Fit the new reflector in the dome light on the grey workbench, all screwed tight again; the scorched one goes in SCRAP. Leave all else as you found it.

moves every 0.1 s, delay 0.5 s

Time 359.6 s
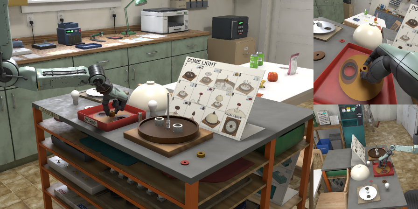C518 R448639653479594526578499563010t521536648i521577649m508554576r486552567e359574586

Ri500501500
Rt500497500i500503500
Rt500493500i499506500m500499504r500498504
Rm500498508r500497507
Rt499496500i499503500m500498509r500497509
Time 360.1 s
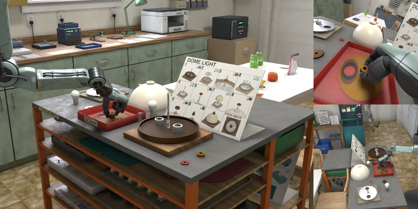C518 R448640653480594526578499563013t521535648i521579650m508554576r486552567e359574586

Rm500499508r500498507
Rm500500503r500500506
Rm500500503
Rm500500503
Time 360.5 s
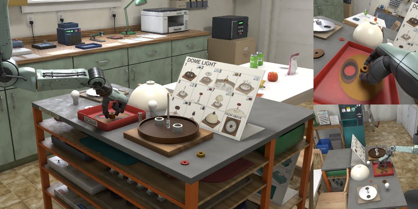C518 R448641653480594526578499563021t520528648i520585650m508553581r486549572e359574586

Rr500500501
R500497500m500501502
R500485500
R500472502
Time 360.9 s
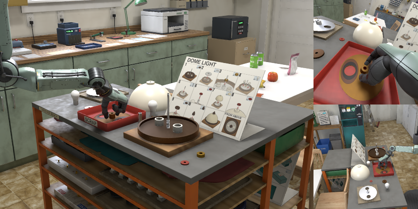C518 R448641653480594526578499563022t520528648i520585650m508552587r486549579e359574586

R498462510
R495460521
R493469534
R492481544500499501500
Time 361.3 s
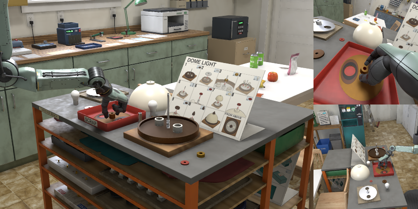C518 R448638653480594527578499563022t520528648i520585650m508552589r486549580e359574586

R490490549500498501500
R490496550
R490498550501499500500
R489498550501498500500
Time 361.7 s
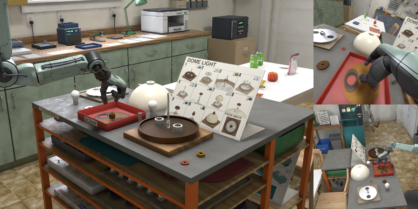C518 R446621665481595526578499563022t520528648i520585650m508553589r486549580e360574586

R489497550
R490497550501499501500
R490498549
R490498550501499500500
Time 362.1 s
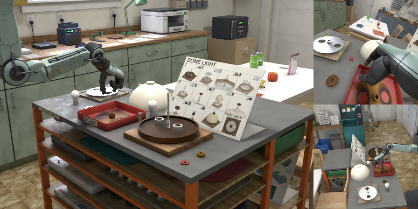C518 R441619687479595525576500565022t520528648i520585650m508553589r486549580e368574592

R490498550501498500500
R490498550
R490498549
R490499549501499500500
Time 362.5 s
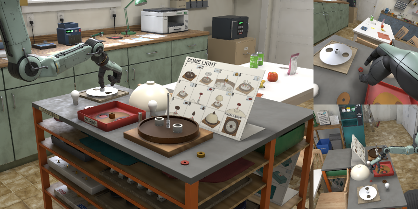C518 R437618707478594525575500566022t520528648i520585650m508553589r486549580e375573603

R491507546
R493517539500499500500
R496524523
R499524508
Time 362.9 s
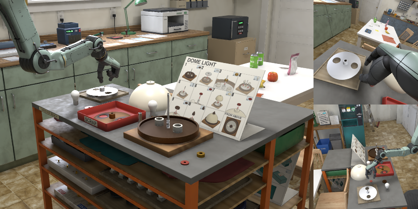C518 R432617730477594525574500567022t520528648i520585650m508553589r486549580e381568618

R501516499
hold
hold
hold
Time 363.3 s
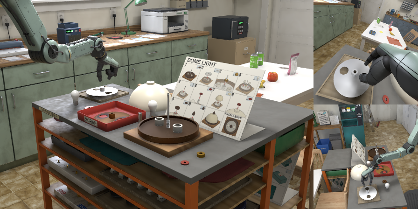C518 R428625747476594524573501568022t520528648i520585650m508553589r486549580e385562632

R500501500
hold
hold
hold
